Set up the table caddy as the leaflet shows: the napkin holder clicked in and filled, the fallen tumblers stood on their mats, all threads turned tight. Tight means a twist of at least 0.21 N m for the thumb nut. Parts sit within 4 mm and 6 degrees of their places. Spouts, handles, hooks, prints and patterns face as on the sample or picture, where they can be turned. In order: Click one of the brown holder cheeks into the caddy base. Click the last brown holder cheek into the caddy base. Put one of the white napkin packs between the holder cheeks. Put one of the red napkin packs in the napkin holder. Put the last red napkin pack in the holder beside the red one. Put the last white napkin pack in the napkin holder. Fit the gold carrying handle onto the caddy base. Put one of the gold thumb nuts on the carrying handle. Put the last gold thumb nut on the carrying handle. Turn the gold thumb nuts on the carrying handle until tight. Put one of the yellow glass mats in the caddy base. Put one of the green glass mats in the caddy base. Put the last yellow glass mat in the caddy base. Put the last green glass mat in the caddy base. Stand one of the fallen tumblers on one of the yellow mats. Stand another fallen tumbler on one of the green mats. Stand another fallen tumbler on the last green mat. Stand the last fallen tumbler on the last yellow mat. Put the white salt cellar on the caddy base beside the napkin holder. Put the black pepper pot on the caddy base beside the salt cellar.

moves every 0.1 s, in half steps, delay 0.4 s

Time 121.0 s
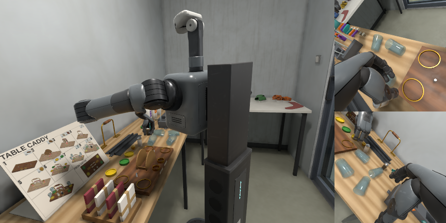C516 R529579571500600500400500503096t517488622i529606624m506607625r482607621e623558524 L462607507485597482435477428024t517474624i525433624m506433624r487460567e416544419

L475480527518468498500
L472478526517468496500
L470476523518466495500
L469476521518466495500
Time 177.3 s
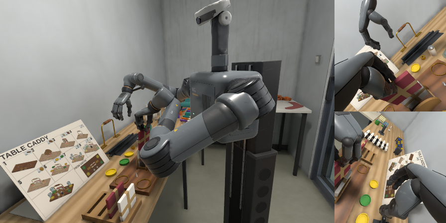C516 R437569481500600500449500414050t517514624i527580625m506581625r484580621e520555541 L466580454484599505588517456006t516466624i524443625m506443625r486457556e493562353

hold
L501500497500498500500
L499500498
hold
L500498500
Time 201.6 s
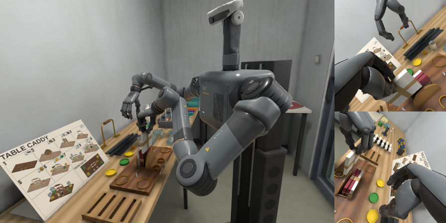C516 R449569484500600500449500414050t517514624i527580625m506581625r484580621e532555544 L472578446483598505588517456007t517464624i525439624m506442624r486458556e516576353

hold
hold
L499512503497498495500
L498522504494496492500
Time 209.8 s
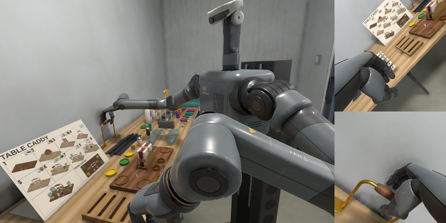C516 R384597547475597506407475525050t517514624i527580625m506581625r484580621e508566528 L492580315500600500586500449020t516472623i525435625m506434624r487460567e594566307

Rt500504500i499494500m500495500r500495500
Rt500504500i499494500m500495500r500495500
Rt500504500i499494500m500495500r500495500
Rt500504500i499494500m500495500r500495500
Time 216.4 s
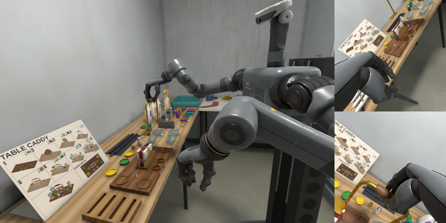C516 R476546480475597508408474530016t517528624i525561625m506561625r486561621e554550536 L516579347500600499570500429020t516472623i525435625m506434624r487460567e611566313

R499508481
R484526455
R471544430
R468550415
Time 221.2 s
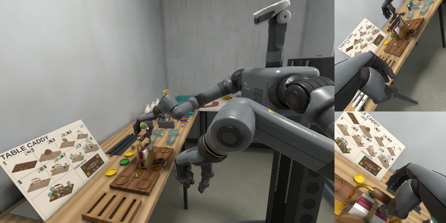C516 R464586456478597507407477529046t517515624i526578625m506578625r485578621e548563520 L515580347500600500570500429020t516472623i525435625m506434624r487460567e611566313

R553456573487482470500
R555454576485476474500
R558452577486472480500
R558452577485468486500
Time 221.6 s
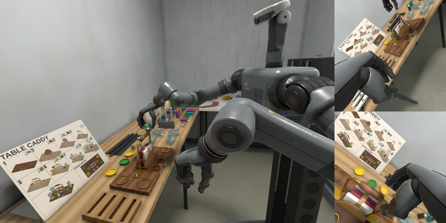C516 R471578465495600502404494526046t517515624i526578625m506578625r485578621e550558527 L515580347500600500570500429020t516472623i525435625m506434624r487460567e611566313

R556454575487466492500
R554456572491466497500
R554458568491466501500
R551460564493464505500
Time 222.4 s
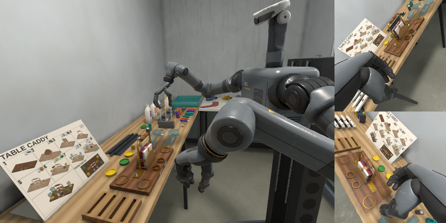C516 R495559495518598488403516483046t517515624i526578625m506578625r485578621e575552551 L515580347500600500570500429020t516472623i525435625m506434624r487460567e611566313

R541468552505466514500
R539470551507466514500
R538472544506468513500e529498507
R532478539505474511500e527490508
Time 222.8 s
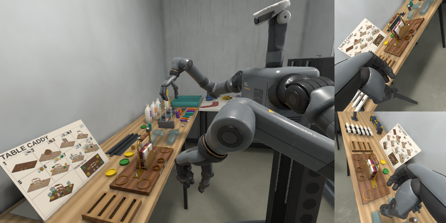C516 R506550508513599492410508457046t517515624i526578625m506578625r485578621e586554555 L515580347500600500570500429020t516472623i525435625m506434624r487460567e611566313

R521484527505482507500
R509494513502492503500
hold
hold
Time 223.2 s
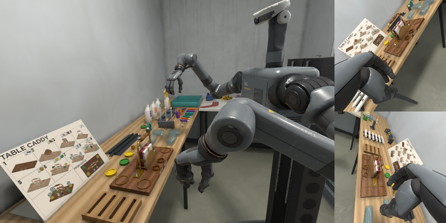C516 R514544518503600498423501436046t517515624i526578625m506578625r485578621e593556556 L515580347500600500570500429020t516472623i525435625m506434624r487460567e611566313

hold
hold
R500498500
R500490500e500488500 L500490500e500490500
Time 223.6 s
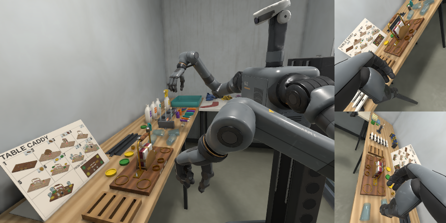C516 R517542522499600500428499430046t517515624i526578625m506578625r485578621e595555556 L515580347500600500570500429020t516472623i525435625m506434624r487460567e611566313

R500474500e501472502 L500474500e500474500
R500458500e498458501 L500458500e499460498
R502450499e496454501 L500450500e497456499
R502452499e498454501 L500450500e497456499
R500460500e502458499 L500460500e501460502
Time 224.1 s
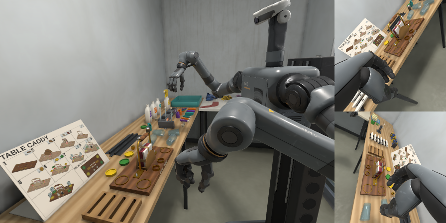C516 R517541522500600500428500430046t517515624i526578625m506578625r485578621e595554556 L515580347500600500570500429020t516472623i525435625m506434624r487460567e611565313

R500476500e504472499 L500476500e504468502
R500492500
hold
hold
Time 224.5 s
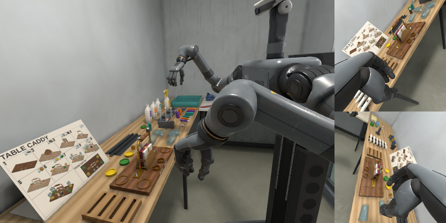C516 R517531521500600500428500430046t517515624i526578625m506578625r485578621e594545557 L515569347500600500570500429020t516472623i525435625m506434624r487460567e611556313

hold
hold
B500500499
B501500494
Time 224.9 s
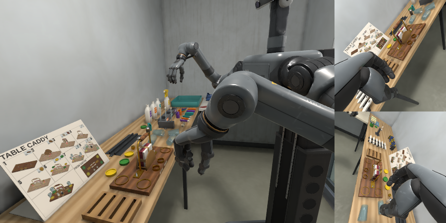C516 R517528521500600500428500430046t517515624i526578625m506578625r485578621e595541556 L515566347500600500570500429020t516472623i525435625m506434624r487460567e611552313

B501500486
B502500477
R501500504 L499500503 B502500469
B503500461
B503500454
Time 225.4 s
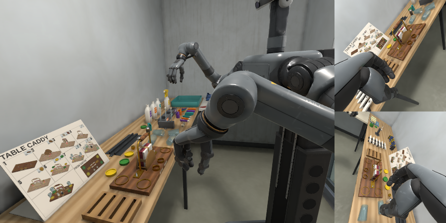C516 R517528522500600500428500431046t517515624i526578625m506578625r485578621e595541557 L515566347500600500570500428020t516472623i525435625m506434624r487460567e611552313

B503500449
B503500443
R503500501 B504500438
L499500503 B505500432
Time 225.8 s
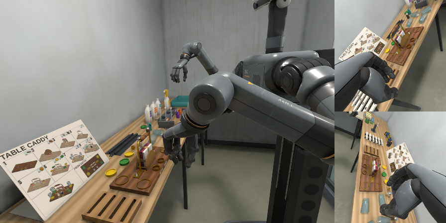C516 R524528531500600500422500437046t517515624i526578625m506578625r485578621e605541559 L507566357500600500564500423020t516472623i525435625m506434624r487460567e600552315

B505500427
B505500423
B505500420
B506499418
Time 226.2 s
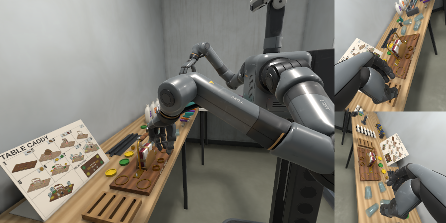C516 R541528547500600500413500451046t517515624i526578625m506578625r485578621e625541561 L494566378500600500550500413020t516472623i525435625m506434624r487460567e579552321

B506499416
B506499415
B505499415
B505499415
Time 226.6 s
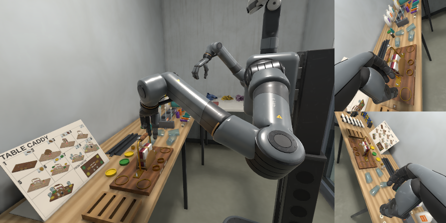C516 R562528561500600500405500469046t517515624i526578625m506578625r485578621e651541558 L484566405500600500532500405020t516472623i525435625m506434624r487460567e553552335

L502498499 B505499417
B506499419
B505499422
B505499425
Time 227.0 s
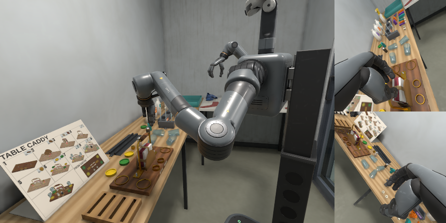C516 R598528574500600500400500496046t517515624i526578625m506578625r485578621e679541548 L479566446500600500504500400020t516472623i525435625m506434624r487460567e528552357

B505499430
B504499435
B503499441
B503499446
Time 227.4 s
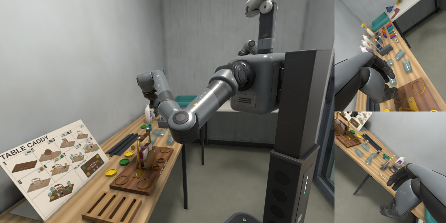C516 R631528577500600500402500521046t517515624i526578625m506578625r485578621e703541532 L484566482500600500480500402020t516472623i525435625m506434624r487460567e510552383

B503499452
R498500501 L499500498 B503499459
B502499467
L499500498 B502499474
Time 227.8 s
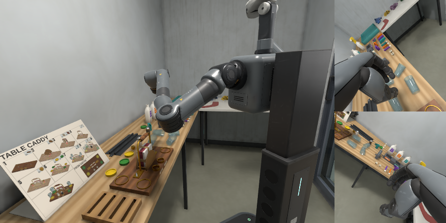C516 R657528574500600500408500539046t517515624i526578625m506578625r485578621e719541515 L495566509500600500461499408020t516472623i525435625m506434624r487460567e500552407

B501499482
R497498499 B500499489
L498500497 B500499496
B504499498
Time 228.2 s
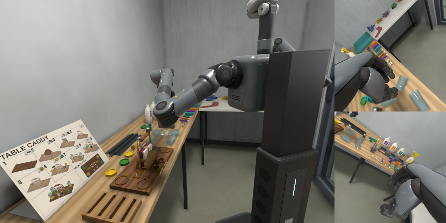C516 R673528569500600500414500551046t517515624i526578625m506578625r485578621e727541503 L504566525500600500450499414020t516472623i525435625m506434624r487460567e497552423

B509499497
B515499496
L500502507 B521499496
B527500497
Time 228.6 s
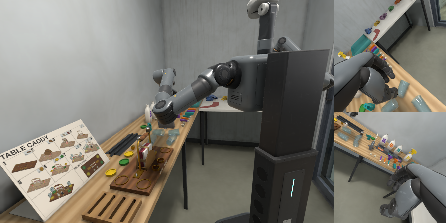C516 R678528567500600500416500554046t517515624i526578625m506578625r485578621e729541499 L507566529500600500447499415020t516472623i525435625m506434624r487460567e496552428

B531500497
B536500495
B541500491
B546500490
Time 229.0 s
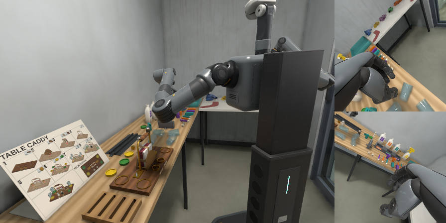C516 R680528571500600500417500556046t517515624i526578625m506578625r485578621e730541502 L508566537500600500444500417020t516472623i525435625m506434624r487460567e495552437

R501502504 B550500488
B554500485
B558500483
B562500481
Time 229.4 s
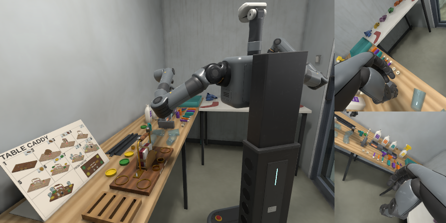C516 R681528583500600500419500559046t517515624i526578625m506578625r485578621e729541513 L508566555500600500442500419020t516472623i525435625m506434624r487460567e492552455

B565500480
R501502502 B567499478
L502500503 B570499476
B572499475
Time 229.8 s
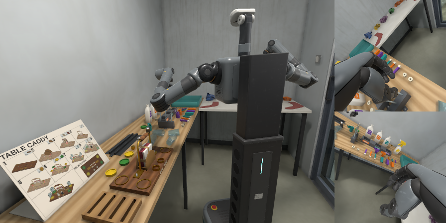C516 R683528600500600500422500562046t517515624i526578625m506578625r485578621e728541530 L509566579500600500439500421020t516472623i525435625m506434624r487460567e488552484

B573499476
B574499474
B575498473
B576498473
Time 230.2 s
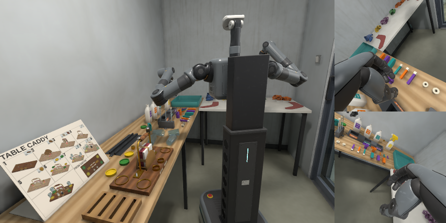C516 R689528626500600500426500568046t517515624i526578625m506578625r485578621e728541551 L514566619500600500433500426020t516472623i525435625m506434624r487460567e486552521

B575498474
B575499477
B574499476
B572498475
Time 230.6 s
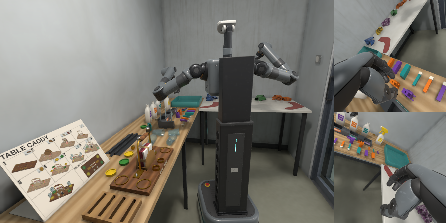C516 R696528652500600500431500573046t517515624i526578625m506578625r485578621e730541574 L522566657500600500428500431020t516472623i525435625m506434624r487460567e487552561

B570498474
B569498477
B566499480
B563499480
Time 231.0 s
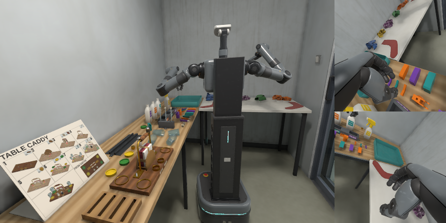C516 R706528678500600500437500578046t517515624i526578625m506578625r485578621e734541597 L532566695500600500423500436020t516472623i525435625m506434624r487460567e490552602

B559499480
B556499480
B552499482
R501498497 L499498496 B548499484
